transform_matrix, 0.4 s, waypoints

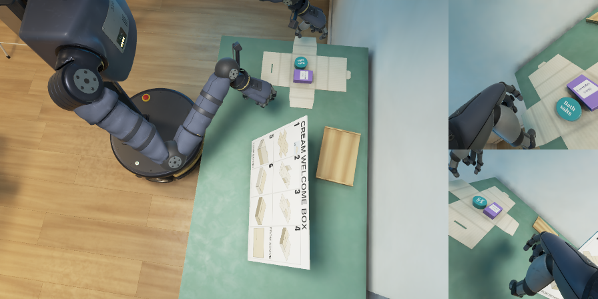R 540 -86 107, -1 0 -100, 100 -7 -1, 45, tips 15 5 123, 16 85 121, 6 44 74, -10 40 66, -21 39 60. L 733 195 74, 0 0 -100, -100 7 0, 44, tips 15 -7 120, 15 -88 123, 6 -44 74, -10 -40 66, -21 -39 60. Base. Camera 500 -581 1121, -7 28 -96, 100 5 -5
right matrix: 0.067 0.998 -0.010 0.540 0.998 -0.067 -0.002 -0.086 -0.003 -0.010 -1.000 0.107; gripper: 0.045; thumb: 0.015 0.005 0.123; index: 0.016 0.085 0.121; middle: 0.006 0.044 0.074; ring: -0.010 0.040 0.066; little: -0.021 0.039 0.060
left matrix: -0.070 -0.998 0.000 0.733 -0.998 0.070 0.000 0.195 0.000 0.000 -1.000 0.074; gripper: 0.044; thumb: 0.015 -0.007 0.120; index: 0.015 -0.088 0.123; middle: 0.006 -0.044 0.074; ring: -0.010 -0.040 0.066; little: -0.021 -0.039 0.060
base: 0.000 0.000 0.000

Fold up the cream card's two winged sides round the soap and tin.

right matrix: 0.068 0.998 -0.005 0.618 0.998 -0.068 0.000 -0.086 -0.001 -0.005 -1.000 0.083; gripper: 0.031; thumb: 0.016 0.015 0.109; index: 0.016 0.077 0.108
left matrix: -0.070 -0.998 -0.001 0.732 -0.998 0.070 0.000 0.226 0.000 0.001 -1.000 0.066; gripper: 0.030; thumb: 0.015 -0.017 0.107; index: 0.016 -0.078 0.108; middle: 0.006 -0.043 0.075; ring: -0.010 -0.040 0.067
base: 0.000 0.000 0.001
